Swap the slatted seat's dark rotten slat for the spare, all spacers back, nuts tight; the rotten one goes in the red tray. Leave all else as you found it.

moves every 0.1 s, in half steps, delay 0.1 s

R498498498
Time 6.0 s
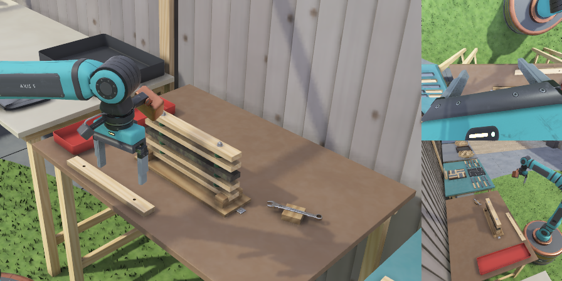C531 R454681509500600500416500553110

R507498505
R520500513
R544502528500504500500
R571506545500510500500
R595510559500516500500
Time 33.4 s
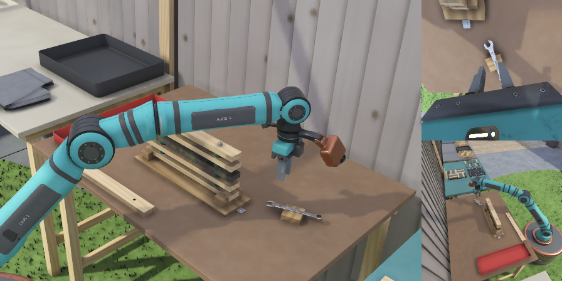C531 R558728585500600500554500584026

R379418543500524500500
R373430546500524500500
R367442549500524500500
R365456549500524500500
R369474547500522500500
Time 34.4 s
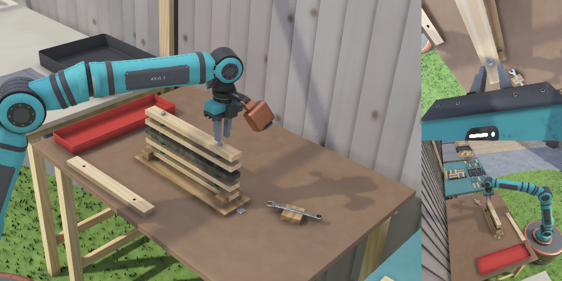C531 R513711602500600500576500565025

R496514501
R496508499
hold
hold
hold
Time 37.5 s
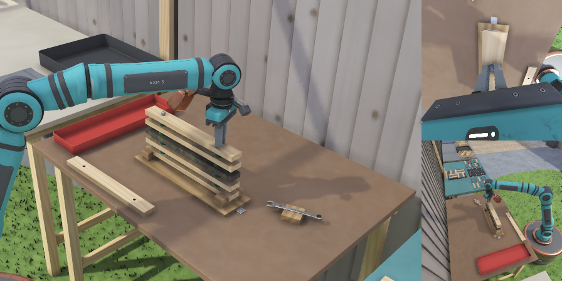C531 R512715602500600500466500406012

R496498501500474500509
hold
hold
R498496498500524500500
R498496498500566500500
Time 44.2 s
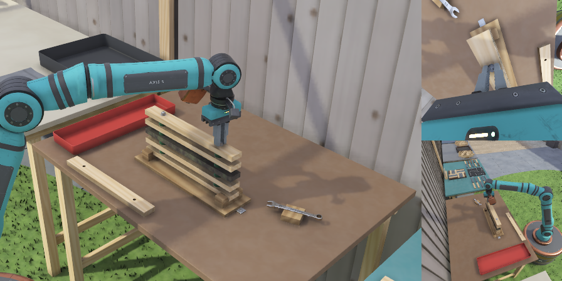C531 R512715602500600500432500427012

R498498500500394500500
R496498501500428500510
R496498501500464500509
hold
R498496498500496500500
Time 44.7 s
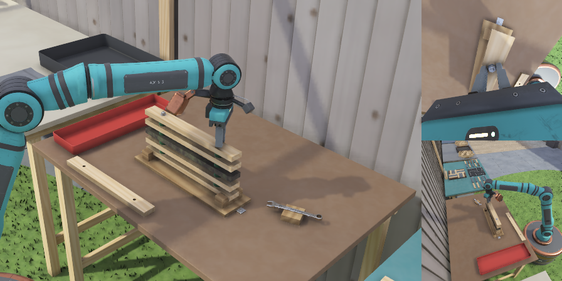C531 R512715603500600500476500403021

R498496498500506500500
R498496498500544500500
R498496500500586500500
R496496501500620500500
R496496501500634500500
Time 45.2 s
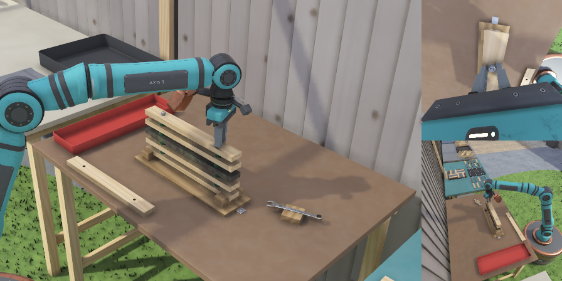C531 R512715602500600500450500413021

R496496499500638500500
R498496498500638500500
R498496498500638500500
R498498498500636498500
R498498500500636498500
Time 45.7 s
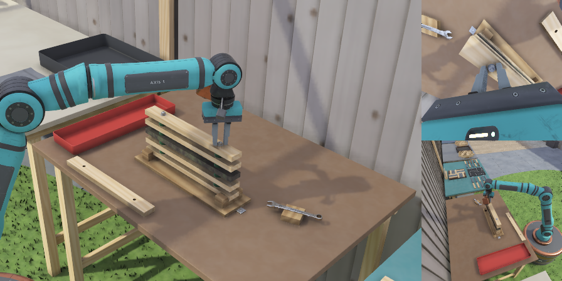C531 R512715602499600500400499503021

R496496501500636498500
R496496501500638498500
R496496499500638500500
R498496498500638500500
R498498498500638500500
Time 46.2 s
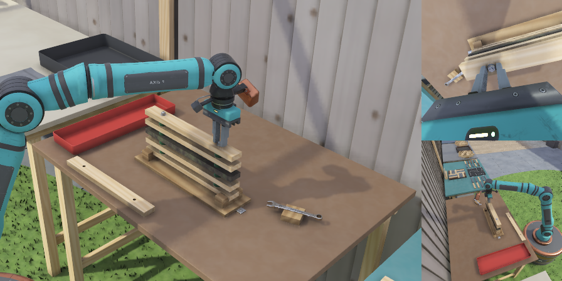C531 R512715602499600500439500579021

R498498500500638498500
R496496501498638498500
R496496501498636498500
R498496500498636500500
R498498498500636500500
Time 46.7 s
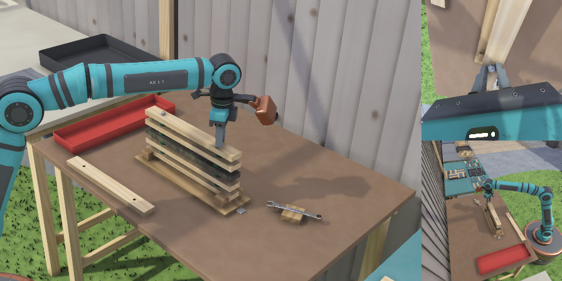C531 R512715603500600500533500594021

R498496498500638500500
R498496498500638500500
R498496500498638500500
R498498500498638500500
R498498500498638500500
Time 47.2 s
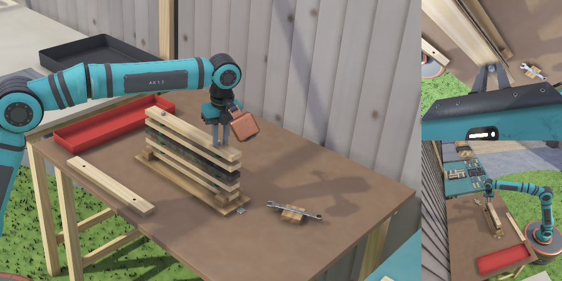C531 R513715602500600500599500515021

R496498499500638500500
R496496499500632500500
R496496499500604500500
R498496500500570500500
R498496500500536500500
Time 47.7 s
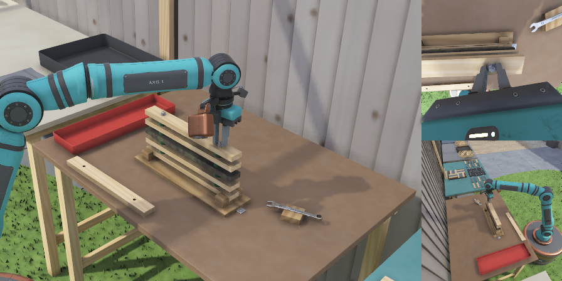C531 R512715602500600500579500439021

hold
hold
R498498498500500500486
hold
hold
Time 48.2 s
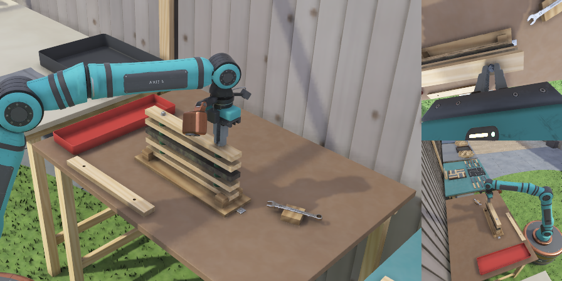C531 R512715603500600500573500431013

hold
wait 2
R498498498500456500500
R498498498500412500500
R498498498500378500500
R498498498500366500500
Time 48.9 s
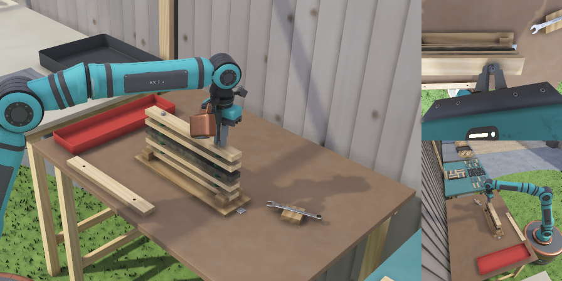C531 R512715603500600500593500463012

R498498498500364500500
R498498498500362498500
R498498498502362498500
R498498500502362498500
R498498500502362498500
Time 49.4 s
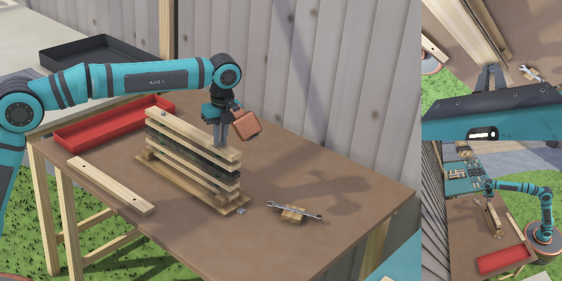C531 R512715603499600500587500549012

R498498500500362498500
R498498500502362498500
R498498500502364498500
R498498500502364500500
R500498500502364500500
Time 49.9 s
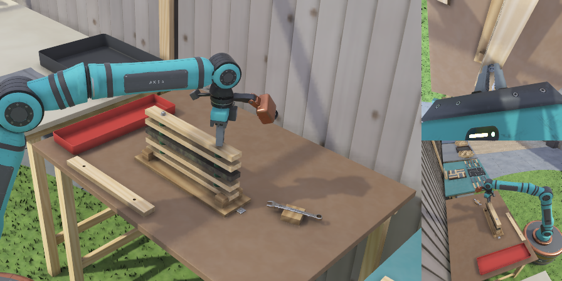C531 R512715602500600500508500600012

R498498500502362500500
R498498500502362500500
R498498500502362500500
R498498500502362500500
R498498500502362500500
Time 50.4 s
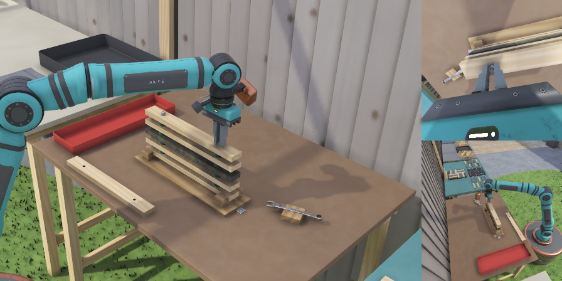C531 R512715602500600499415500553012

R498498500502362500500
R498498500500362500500
R498498500500364500500
R498498500500364500500
R498498500500362502500
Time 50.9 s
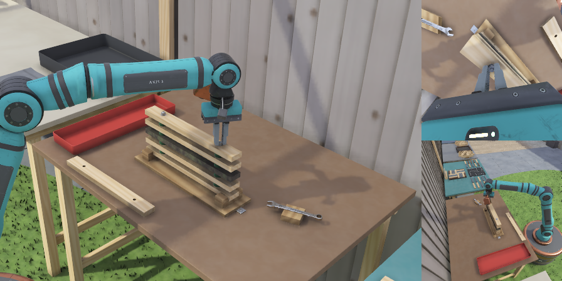C531 R512715602500600500405500468012

R498498500500362502500
R498498500500368502500
R498498500500396500500
R498498500500430500510
R496498501500462500509
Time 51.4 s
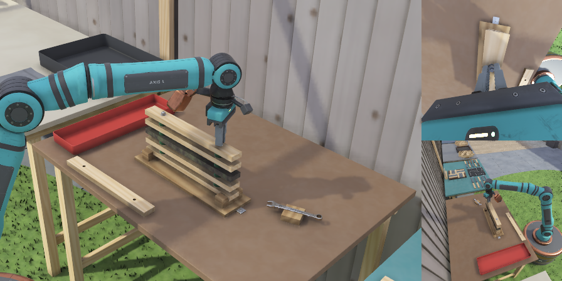C531 R512715602500600500466500406015

R496496501500492500500
R496496499500540500500
R498496498500586500500
R498496498500620500500
R498496500500632500500
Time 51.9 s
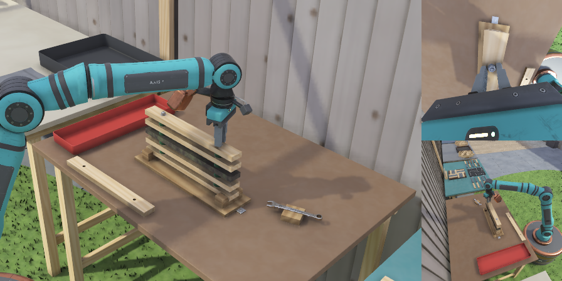C531 R512715602500600500450500413021

R496496501500636500500
R496496501500638498500
R496496499500638498500
R498496498500638498500
R498498498500638500500
